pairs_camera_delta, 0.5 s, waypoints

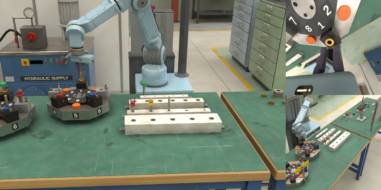R -303 -110 1504, -1 92 40, -93 -15 33, 17. Base. Camera 655, 0 -92 -40

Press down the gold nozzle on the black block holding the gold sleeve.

position x=+13 y=-4 z=+14 rotation rx=+0.3 ry=+0.1 rz=-0.2 | base forward=+0 left=+0 turn_left=+0.0
